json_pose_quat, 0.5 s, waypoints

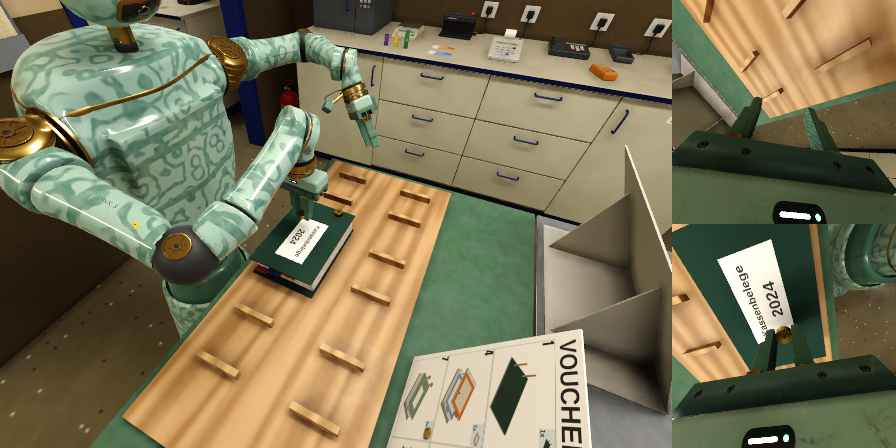R 413 37 108, 0 -1 -100, -100 6 0, 21. L 468 331 152, 51 -16 -84, -52 72 -46, 59. Base. Camera 702 -407 609, -29 63 -72, 90 43 2
{"right": {"position": [0.413, 0.037, 0.108], "rotation": [0.004, 0.684, -0.729, 0.003], "gripper": 0.021}, "left": {"position": [0.468, 0.331, 0.152], "rotation": [0.221, -0.329, 0.902, -0.172], "gripper": 0.059}, "base": [0.000, 0.000, 0.000]}

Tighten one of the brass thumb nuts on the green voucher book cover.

{"right": {"position": [0.392, 0.100, 0.104], "rotation": [-0.002, 0.737, -0.676, 0.003], "gripper": 0.014}, "left": {"position": [0.469, 0.334, 0.152], "rotation": [0.223, -0.337, 0.898, -0.176]}}
